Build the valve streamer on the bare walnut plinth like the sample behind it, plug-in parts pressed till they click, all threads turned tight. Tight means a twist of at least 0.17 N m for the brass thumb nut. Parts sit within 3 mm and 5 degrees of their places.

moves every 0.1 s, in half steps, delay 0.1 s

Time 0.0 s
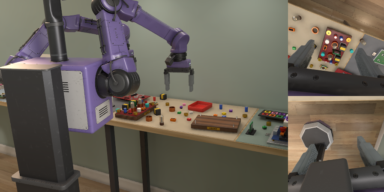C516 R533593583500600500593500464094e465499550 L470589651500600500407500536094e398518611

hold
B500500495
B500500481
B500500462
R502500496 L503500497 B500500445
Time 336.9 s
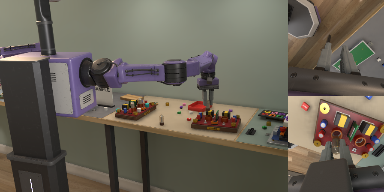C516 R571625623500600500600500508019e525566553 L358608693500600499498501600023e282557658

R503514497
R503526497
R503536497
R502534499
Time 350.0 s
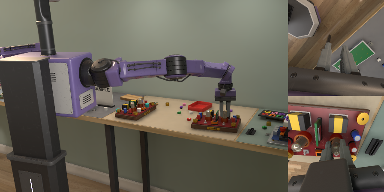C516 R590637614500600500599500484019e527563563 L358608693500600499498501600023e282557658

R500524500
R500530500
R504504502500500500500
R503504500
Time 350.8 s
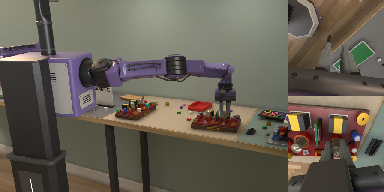C516 R590637614500600500599500484019e527563563 L358608693500600499498501600023e282557658

R498500501
R498498501
hold
hold
hold
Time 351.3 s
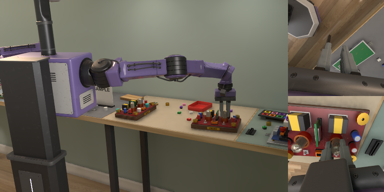C516 R590637614500600500599500484019e527563562 L358608693500600499498501600023e282557658

R498496501
R498494501
hold
hold
hold
R497498500
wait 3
R497498500500500500518
hold
hold
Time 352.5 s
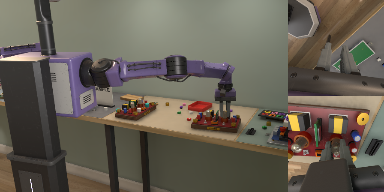C516 R590637615500600501599500484037e527563562 L358608693500600499498501600023e282557658

hold
R502490499
R502460499
R498424501
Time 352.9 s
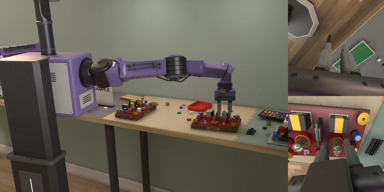C516 R590637614500600500599500484037e527563562 L358608693500600499498501600023e282557658

R492388506
R474376516500502500500
R441392535498504501500
R406422553498506501500
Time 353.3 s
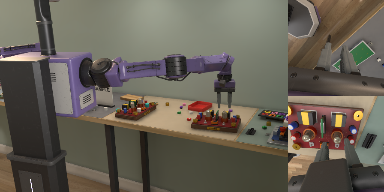C516 R588621616500600501599500484037e526561558 L358608693500600499498501600023e282557658

R381456569497508500500
R367482577499510498500
R361498580500510500500
R358506582501510502500
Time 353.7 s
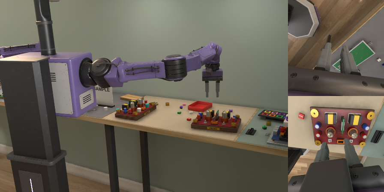C516 R572614626501600500598499480037e526562555 L358608693500600499498501600023e282557658

R357510580500510503500
R355510582500510503500
R355512582500510503500
R355512582500510503500e503466552
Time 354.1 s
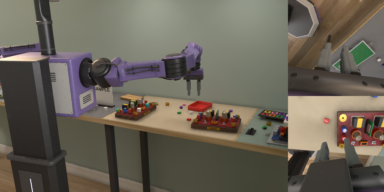C516 R551615638501600500597499475037e526559558 L358608693500600499498501600023e282557658

R355512582501510502500
R355512582501510502500
R355514582501510502500
R355512582500510503500
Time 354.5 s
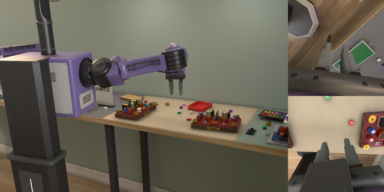C516 R530616650501600500595499470037e526553568 L358608693500600499498501600023e282557658

R355514582500510503500e481452600
R355512582500510503500e475456608
R355514582501510502500e467462612
R355512582501510502500e458464617
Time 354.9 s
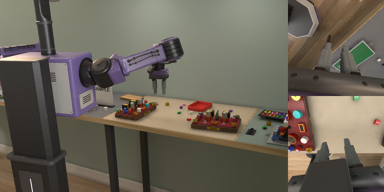C516 R509618662501600500594499465037e523545584 L358608693500600499498501600023e282557658

R355512582501510502500e448466620
R352512581500510503500e439472619
R352514581500510503500e431480621
R355514582501508502500e423486617
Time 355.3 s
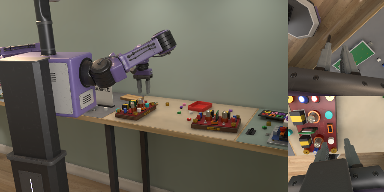C516 R488619675501600499592499460037e514540602 L358608693500600499498501600023e282557658

R355514582501510502500e414492613
R355512582501510502500e408498609
R354512580501510502500e400506605
R352514581501510502500e393514600
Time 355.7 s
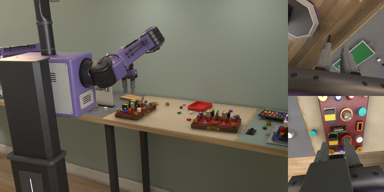C516 R467621687501600499589499455037e501539618 L358608693500600499498501600023e282557658

R355516582501510502500e386524595
R358526579501510502500e383534587
R367544574501508502500e385550578
R387562561501508502500
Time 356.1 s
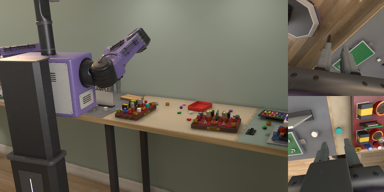C516 R446623699501600499587499451037e484543632 L358608693500600499498501600023e282557658

R422574540
R455570524
R479550509
hold
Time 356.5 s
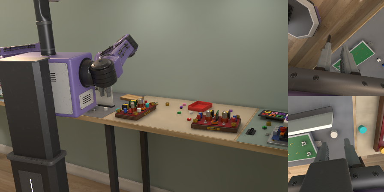C516 R434633706501600499586499448037e474551638 L358608693500600499498501600023e282557658

R497512500
hold
hold
hold
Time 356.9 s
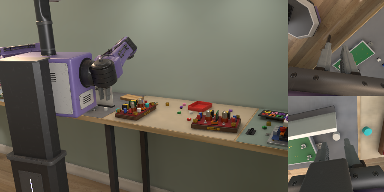C516 R434635706500600500586500448037e474551638 L358608693500600499498501600023e282557658

R502520499
R500538497
R499562496
R497572497501500502500
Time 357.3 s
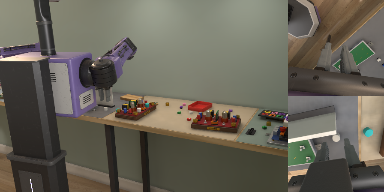C516 R434639706500600500586500448037e474553639 L358608693500600499498501600023e282557658

R499570496e499544508
R499560496e499536506
hold
R499522498
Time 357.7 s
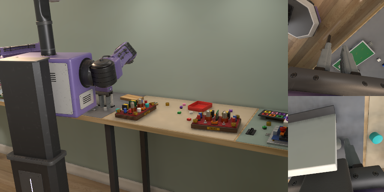C516 R434649705500600500586500448037e473559640 L358608693500600499498501600023e282558658

hold
hold
hold
hold
R502500499500498500463
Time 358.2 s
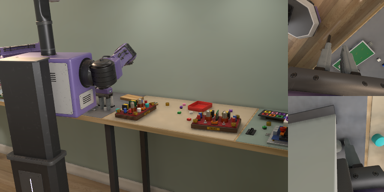C516 R434650705500600500586500448037e473559640 L358608693500600499498501600023e282557658

hold
hold
R500498500500500500500
R500484500
R500456500
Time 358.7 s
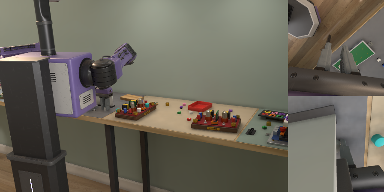C516 R434650705500600500586500449021e473559640 L358608693500600499498501600023e282557658

R503422497
R512388493e526436481
R529374479e546424468
R555378460
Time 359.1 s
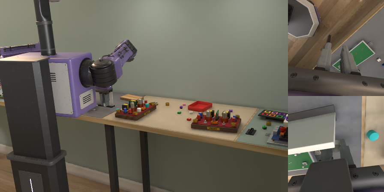C516 R434642705500600501586501449021e475554639 L358608693500600499498501600023e282557658

R584400442498498501500
R607432426497496500500e602438425
R622462416e610458416
R630482410497496500500e612474409
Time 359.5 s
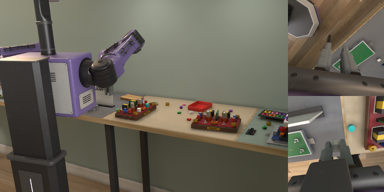C516 R446624697499600501586501450021e490540627 L358608693500600499498501600023e282557658

R632494408e608484402
R632498406499496498500e603492395
R632500406499496498500e595500389
R632500406e589506384
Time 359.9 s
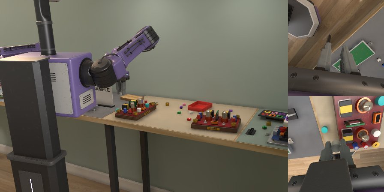C516 R466623683500600501587501451021e506538612 L358608693500600499498501600023e282557658

R633502407497496500500e581514380
R633502407497496500500e574522375
R633502407e564530373
R633502407499496498500e558540368
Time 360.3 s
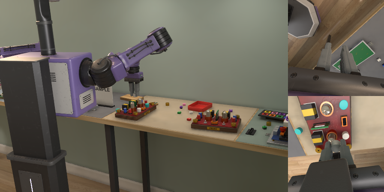C516 R485622670499600500588501453021e518541594 L358608693500600499498501600023e282557658

R632502406499496498500
R632502406499496498500
R632502406497496500500
R632502406497496500500
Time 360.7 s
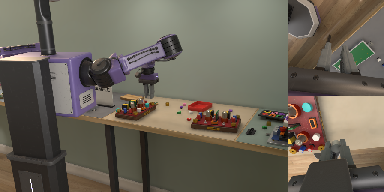C516 R505622656500600501589501455021e525548574 L358608693500600499498501600023e282557658

R633502407497496500500
R633502407499496498500
R635502406499496498500
R634502404
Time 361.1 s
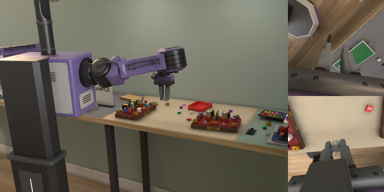C516 R525622642499600501590501456021e526560557 L358608693500600499498501600023e282557658

R634502404497496500500
R634502404
R632508406497496500500
R632514406
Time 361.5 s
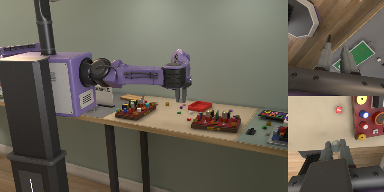C516 R542622630499600501591501458021e524570548 L358608693500600499498501600023e282557658

R623532413499496498500
R607558423
R581576442
R549584462
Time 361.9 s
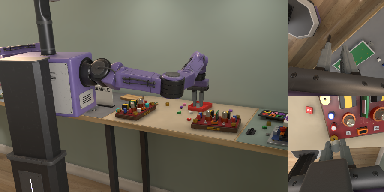C516 R562627616499600501592501460021e521578543 L358608693500600499498501600023e282557658

R525570480
hold
R503522497499500498500
hold
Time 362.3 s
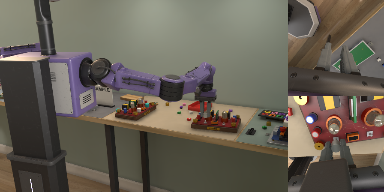C516 R567637613500600500592500460021e521579543 L358608693500600499498501600023e282557658

hold
hold
hold
R499502498
R496506498
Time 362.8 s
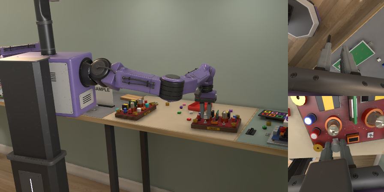C516 R567637613500600500592500460021e521579543 L358608693500600499498501600023e282557658

R496508498
R496512498
R499512498
R500512500
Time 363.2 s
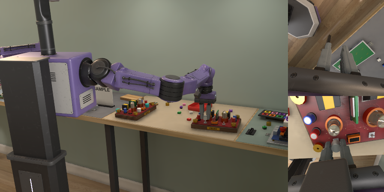C516 R566639613500600500592500460021e521580542 L358608693500600499498501600023e282557658

R500512500
R500512500
R500512500
R500512500
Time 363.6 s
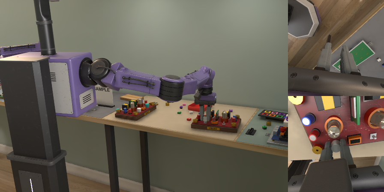C516 R566641613500600500592500460021e521579543 L358608693500600499498501600023e282557658

R500512500
R500514500
R500516500
R500518500
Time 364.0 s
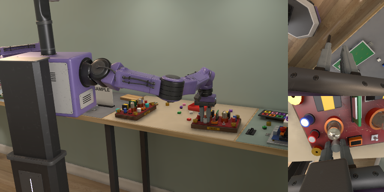C516 R566642613500600500592500460021e521579543 L358608693500600499498501600023e282557658

R499524498
R499528498
R500532497
R503504500
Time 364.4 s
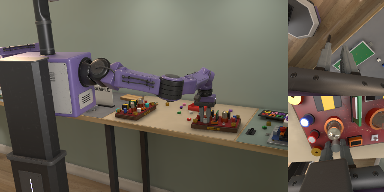C516 R566642613501600500592499460021e521579543 L358608693501600499498501600023e282557658

hold
hold
R501504502500500500500
hold
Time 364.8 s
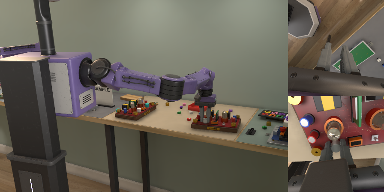C516 R566642613500600500592500460021e521579543 L358608693500600499498501600023e282557658

hold
R500500500
R500498500
hold
hold
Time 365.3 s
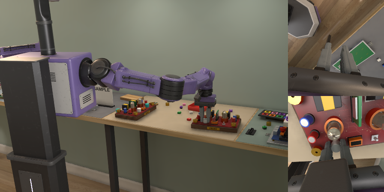C516 R566642613500600500592500460021e521579543 L358608693500600499498501600023e282557658

hold
R500496500
R500494500
hold
hold
hold
R499498498
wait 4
